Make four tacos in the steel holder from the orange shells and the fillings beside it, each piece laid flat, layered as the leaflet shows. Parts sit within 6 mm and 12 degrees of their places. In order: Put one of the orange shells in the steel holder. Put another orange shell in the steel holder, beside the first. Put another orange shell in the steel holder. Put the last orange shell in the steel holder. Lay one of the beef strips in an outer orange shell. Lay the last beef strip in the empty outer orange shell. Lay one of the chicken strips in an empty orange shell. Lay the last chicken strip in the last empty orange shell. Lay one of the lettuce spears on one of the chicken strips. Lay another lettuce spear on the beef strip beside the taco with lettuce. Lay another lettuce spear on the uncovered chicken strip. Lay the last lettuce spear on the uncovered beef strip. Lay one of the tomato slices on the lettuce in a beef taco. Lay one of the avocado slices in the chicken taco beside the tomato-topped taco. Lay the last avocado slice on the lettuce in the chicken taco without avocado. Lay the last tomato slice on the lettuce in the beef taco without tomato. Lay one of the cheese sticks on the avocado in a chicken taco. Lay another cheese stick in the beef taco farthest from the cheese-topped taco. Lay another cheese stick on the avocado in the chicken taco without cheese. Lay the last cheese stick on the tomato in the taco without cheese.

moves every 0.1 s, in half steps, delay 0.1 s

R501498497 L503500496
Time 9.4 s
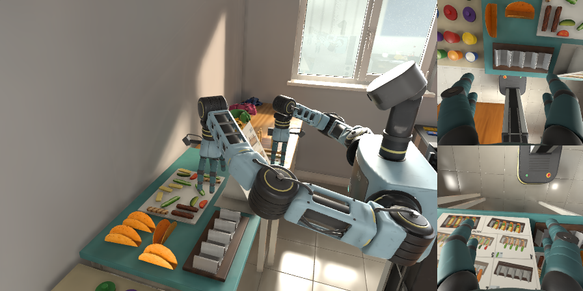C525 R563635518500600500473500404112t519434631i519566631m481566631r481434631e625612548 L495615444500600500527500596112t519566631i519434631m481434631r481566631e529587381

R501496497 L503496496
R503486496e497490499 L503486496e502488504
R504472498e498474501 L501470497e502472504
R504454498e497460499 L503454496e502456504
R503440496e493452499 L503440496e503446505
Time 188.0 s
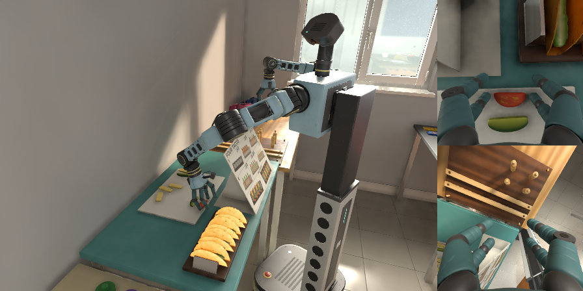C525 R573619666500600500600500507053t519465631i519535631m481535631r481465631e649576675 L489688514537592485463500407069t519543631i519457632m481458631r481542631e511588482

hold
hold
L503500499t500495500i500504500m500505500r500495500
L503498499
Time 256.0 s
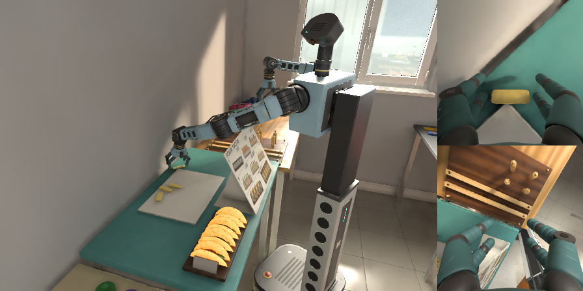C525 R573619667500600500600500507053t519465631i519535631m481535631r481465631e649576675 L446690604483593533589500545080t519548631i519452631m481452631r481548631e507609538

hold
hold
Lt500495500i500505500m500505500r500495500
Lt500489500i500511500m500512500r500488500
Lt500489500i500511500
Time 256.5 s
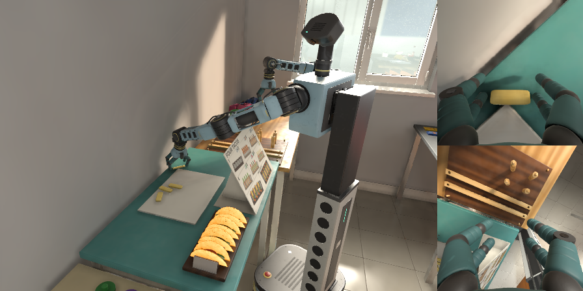C525 R573619667500600500600500507053t519465631i519535631m481535631r481465631e649576675 L446691604483593533589500545075t519546631i519455631m481453631r481546631e507609538

Lt500499500i500503500m500504500r500496500
Lt500501500i500501500m500503500r500497500
hold
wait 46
L503484499
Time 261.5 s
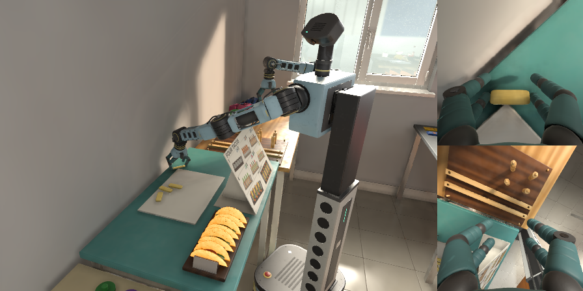C525 R573619667500600500600500507053t519465631i519535631m481535631r481465631e649576675 L446691604483593533589500545063t519540631i519461631m481458631r481542631e507609538

L501466498
L501428494
L502396483502496501500
L505378455502484501500
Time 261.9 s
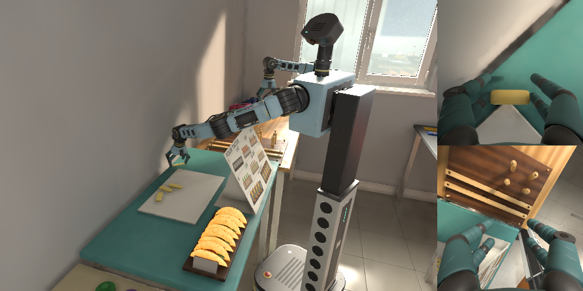C525 R573619667500600499600500507053t519465631i519535631m481535631r481465631e649576675 L445683604483593533589500546063t519540631i519461631m481458631r481542631e504606532

L508380423504472502500
L511408386504458502500
L513438361505448503500
L515468344505440503500
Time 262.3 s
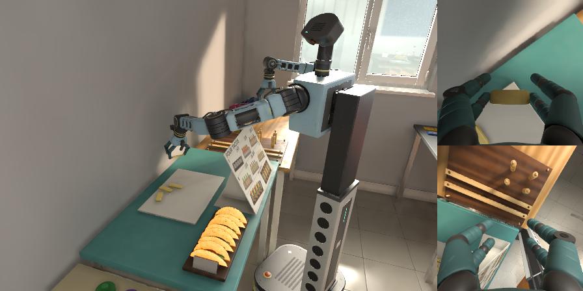C525 R573619667500600499600500507053t519465631i519535631m481535631r481465631e649576675 L446667590475592531579501562063t519540631i519461631m481458631r481542631e501598510

L514486336505436503500
L516498333504436505500
L516500333504436505500
L517502331504436506500
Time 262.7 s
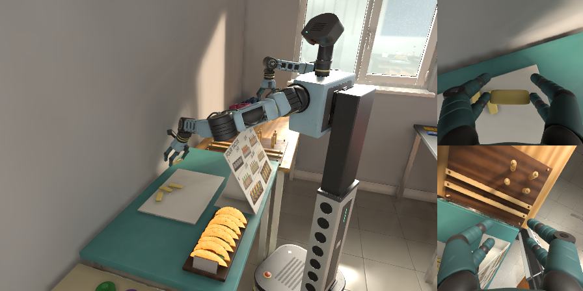C525 R573619666500600500600500507053t519465631i519535631m481535631r481465631e649576675 L448665565463590523554500584063t519540631i519461631m481458631r481542631e507591490

L517502331504434506500
L517502329502434505500
L517502329501432507500
L519502330501432507500
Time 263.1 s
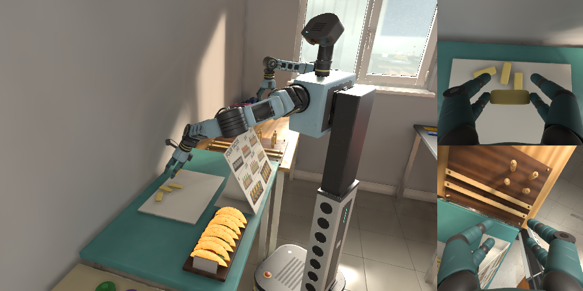C525 R573619666500600500600500507053t519465631i519535631m481535631r481465631e649576675 L450666538454588510521500598063t519540631i519461631m481458631r481542631e514581477

L520502328499432506500
L526502329499432506500
L534502331498432508500e546452463
L548502336496430507500
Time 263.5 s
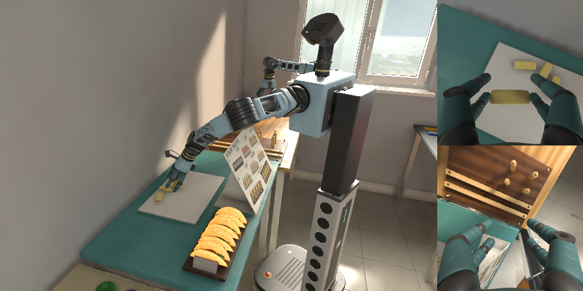C525 R573619666500600500600500507053t519465631i519535631m481535631r481465631e648576675 L453666511450586493485500599063t519540631i519461631m481458631r481542631e521572470

L563502341496430507500
L578502347495428506500
L593502352494430508500
L607502361494430508500
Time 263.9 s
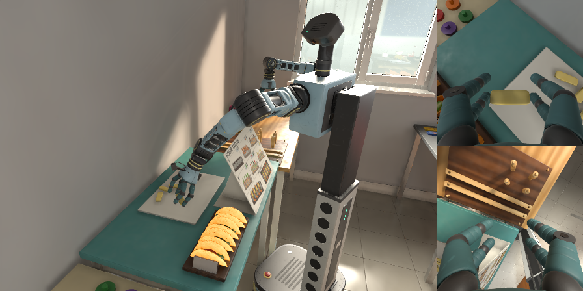C525 R573619666500600500600500507053t519465631i519535631m481535631r481465631e648576675 L463667487453584473450500586063t519540631i519461631m481458631r481542631e528565466

L615502368493430505500
L619500372493430505500e542470483
L620502375492430503500e542474483
L616502382492434503500
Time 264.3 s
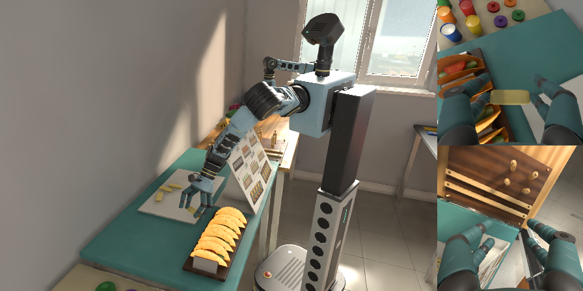C525 R573619666500600500600500507053t519465631i519535631m481535631r481465631e648576675 L481667466463581455422500562063t519540631i519461631m481458631r481542631e535560463

L608502393492440503500
L588502415495452502500
L563500438495466502500
L537500463497480501500
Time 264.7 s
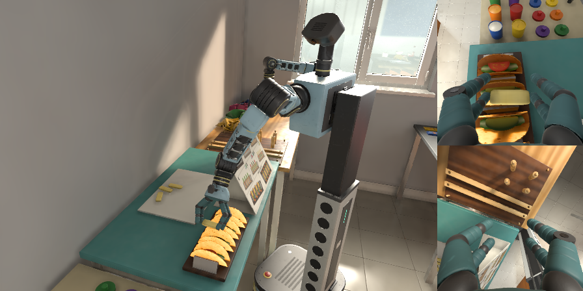C525 R573619666500600500600500507053t519465631i519535631m481535631r481465631e648576675 L496668451476579444408499538063t519540631i519461631m481458631r481542631e540557462

L520500483498490499500
hold
hold
L503498499
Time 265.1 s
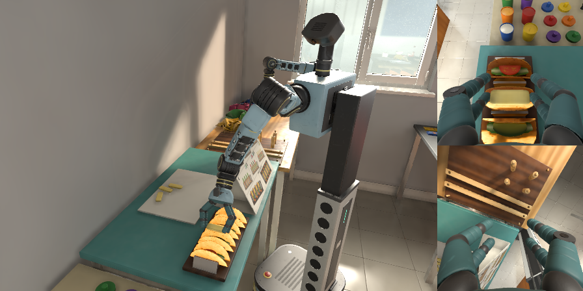C525 R573619666500600500600500507053t519465631i519535631m481535631r481465631e648576675 L498668449479579442406500534063t519540631i519461631m481458631r481542631e540557462

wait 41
L502508501
L502520501
L502538501
L503550499
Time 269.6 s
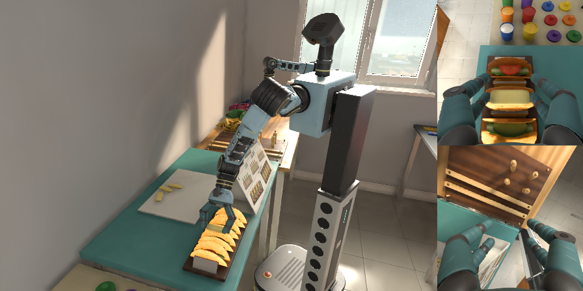C525 R573619666500600500600500507053t519465631i519535631m481535631r481465631e648576675 L498669449479579442406500534063t519540631i519461631m481458631r481542631e538559462

L502550501
L503542499
L504526502
L504512500
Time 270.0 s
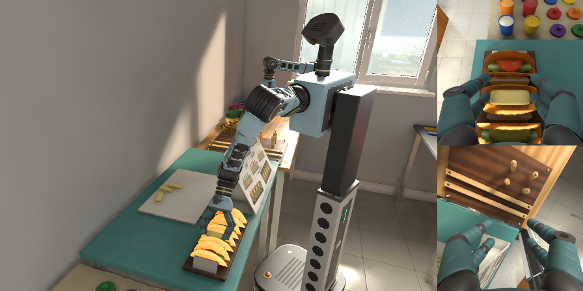C525 R573619666500600500600500507053t519465631i519535631m481535631r481465631e648576675 L498677449479579442406500534063t519540631i519461631m481458631r481542631e533564463

hold
hold
hold
hold
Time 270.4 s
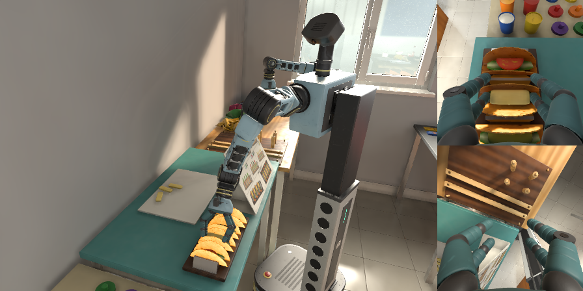C525 R573619666500600500600500507053t519465631i519535631m481535631r481465631e648576675 L498678449479579442406500534063t519540631i519461631m481458631r481542631e533564463

L502500501
hold
hold
hold
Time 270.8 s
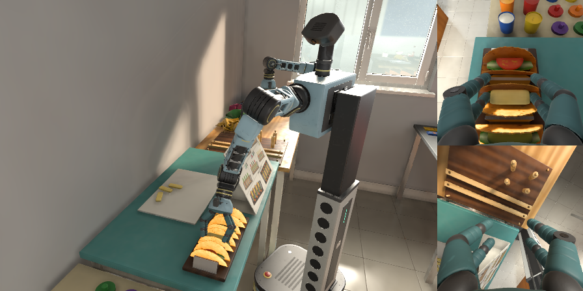C525 R573619666500600500600500507053t519465631i519535631m481535631r481465631e648576675 L498678449479579442406500534063t519540631i519461631m481458631r481542631e533564463

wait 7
Lt500501500i500499500m500501500r500498500
Lt500504500i500495500m500498500r500502500
Lt500507500i500492500m500495500r500505500
Lt500507500i500492500m500494500r500506500
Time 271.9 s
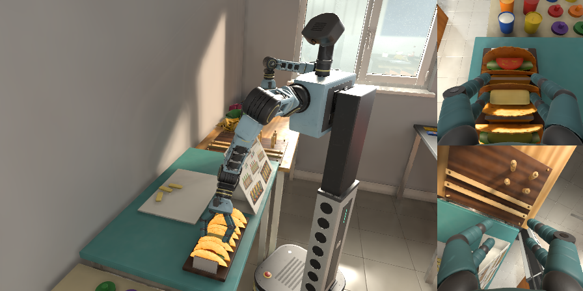C525 R573619666500600500600500507053t519465631i519535631m481535631r481465631e648576675 L498678449479579442406500534067t519543631i519459632m481457631r481543631e533564463

hold
L502498501
L502488501m500499500
L502472501
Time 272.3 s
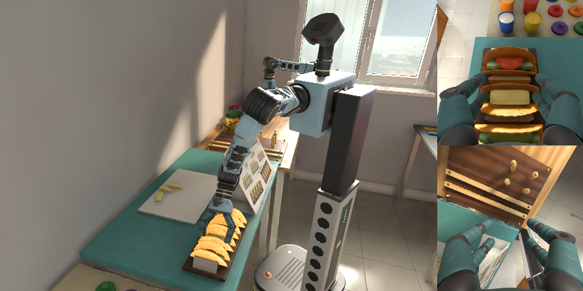C525 R573619666500600500600500507053t519465631i519535631m481535631r481465631e648576675 L498678449479579442406500534079t519548631i519453632m481452631r481547631e533564463

L496446507500502500500
L486418518503508499500
L465418543503520499500
L439442572506532496500e519478498
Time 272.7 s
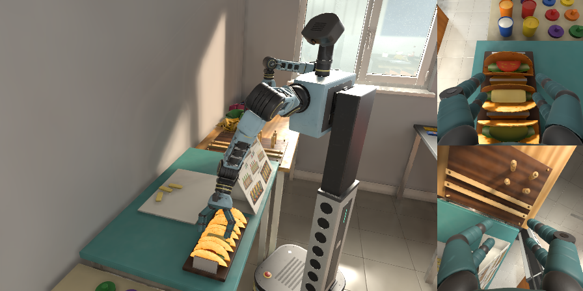C525 R573619666500600500600500507053t519465631i519535631m481535631r481465631e648576675 L496670451478579443407500536079t519548631i519453632m481452631r481548631e539557462

L418472595509544496500
L404494608510550494500
L400504613510552494500
L399508615510552494500
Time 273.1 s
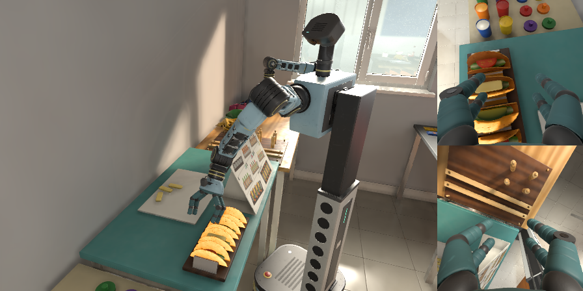C525 R573619667500600500600500507053t519465631i519535631m481535631r481465631e648576675 L484665465469582452417501556080t519548631i519453632m481452631r481548631e536559463

L401508616510552494500
L402506618510554494500
L402506618510554494500
L402506618508554493500
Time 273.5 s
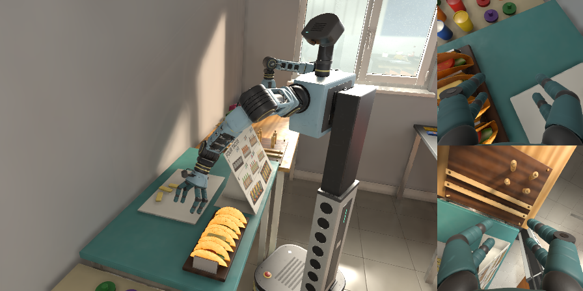C525 R573619666500600500600500507053t519465631i519535631m481535631r481465631e648576675 L468667483462586466436501576080t519548631i519453632m481452631r481548631e528566466

L400508617508552493500
L401508620507552490500
L401508620507552490500
L402506621505554489500
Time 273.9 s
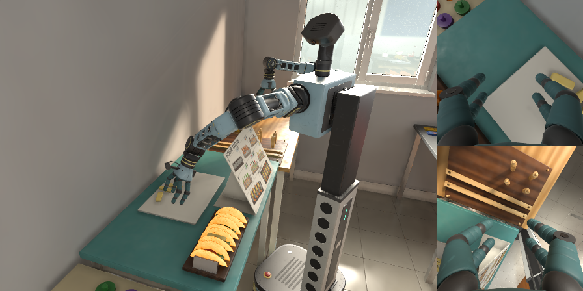C525 R573619666500600500600500507053t519465631i519535631m481535631r481465631e648576675 L452668502459589481459501591080t519548631i519453632m481452631r481548631e519575472

L403506619505552491500
L407506616505552491500
L420504600504544493500
L438504578503534495500e463544564
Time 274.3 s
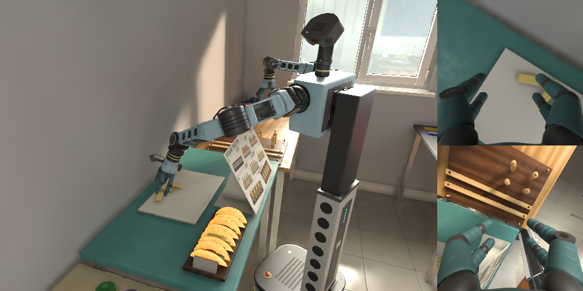C525 R573619666500600500600500507053t519465631i519535631m481535631r481465631e649576675 L436670520461592494486501599080t519548631i519453632m481452631r481548631e511586482

L461502550501522498500
hold
L495498511
hold
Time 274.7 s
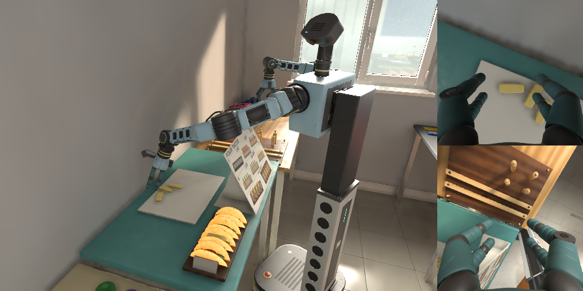C525 R573619667500600500600500507053t519465631i519535631m481535631r481465631e649576675 L430671528463593499498500600080t519548631i519453632m481452631r481548631e508589487

hold
hold
L502510501
L504524500
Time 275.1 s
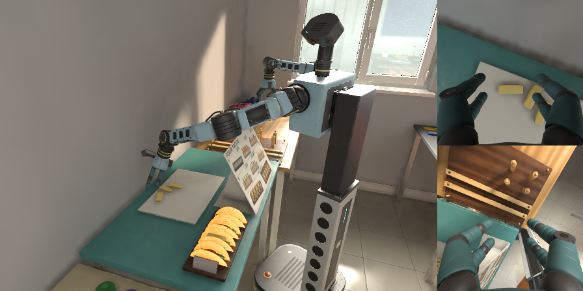C525 R573619666500600500600500507053t519465631i519535631m481535631r481465631e649576675 L430671529462593499499500600080t519548631i519453632m481452631r481548631e508590487

L505550498
L505570498
L505578498
L504574500
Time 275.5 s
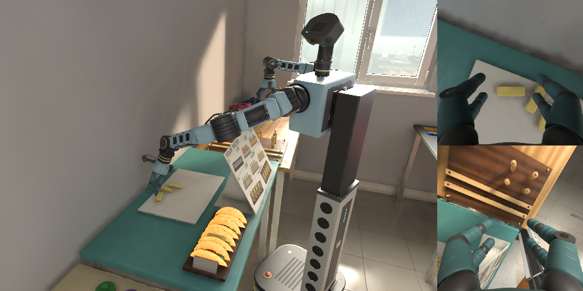C525 R573619666500600500600500507053t519465631i519535631m481535631r481465631e649576675 L430680529463593499498500600080t519548631i519453632m481452631r481548631e507593491

L504558500
L504542500
L503524499
hold
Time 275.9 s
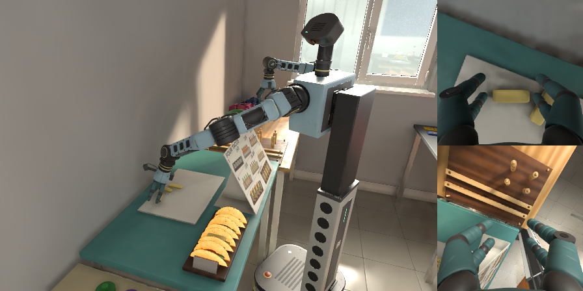C525 R573619666500600500600500507053t519465631i519535631m481535631r481465631e649576675 L430688529463593499498500600080t519548631i519453632m481452631r481548631e506598494

hold
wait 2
Lt500496500i500504500m500504500r500495500
L503500499
Lt500496500m500505500
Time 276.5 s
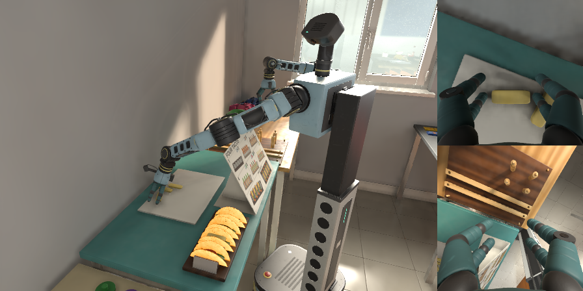C525 R573619667500600500600500507053t519465631i519535631m481535631r481465631e649576675 L430689529462593499499500600076t519546631i519454632m481452631r481547631e506598494

Lt500496500i500504500m500505500r500495500
Lt500496500i500504500m500505500r500495500
Lt500499499i500502499m500503500r500497500
Lt500498499i500503499m500505500r500495500
Lt500498500i500503500m500505500r500495500
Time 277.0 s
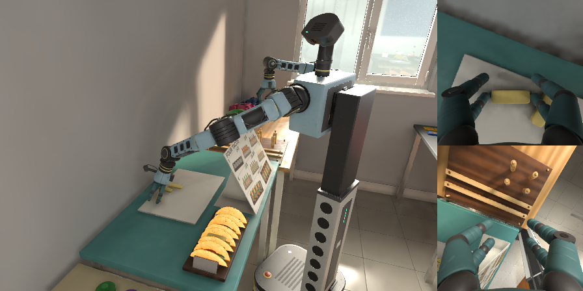C525 R573619667500600500600500507053t519465631i519535631m481535631r481465631e649576675 L430689529462593499499500600067t519542631i519459631m481456631r481544631e506598494

Lt500497500i500503500m500506500r500494500
Lt500500501i500499500m500502500r500498500
L504500497t500496500i500503500r500499500
L508500493500494500500t500497500i500504500m500504500r500495500
L514500485500484500500
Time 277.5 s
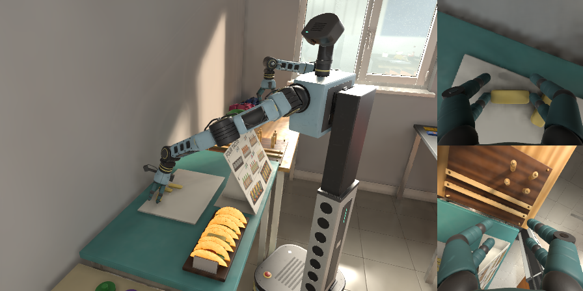C525 R573619667500600500600500507053t519465631i519535631m481535631r481465631e649576675 L430689529462593499498500600058t519537631i519463631m481459631r481542631e507598494

L527500473500468500500t500498500i500504500m500505500r500494500
L539500459500452500500t500499500
L548500450500440500500
L554500442500432500500
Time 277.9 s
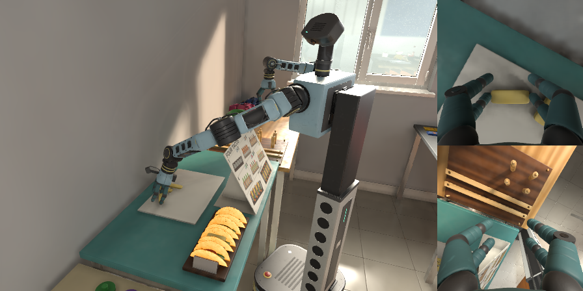C525 R573619667500600500600500507053t519465631i519535631m481535631r481465631e649576675 L435689523463593492478500597054t519536631i519466631m481460631r481541631e508596490

L557500441500428500500
L558500440500428500500
L557500441498428499500i500498500m500505500r500494500
L559500442498430499500m500506500r500493500
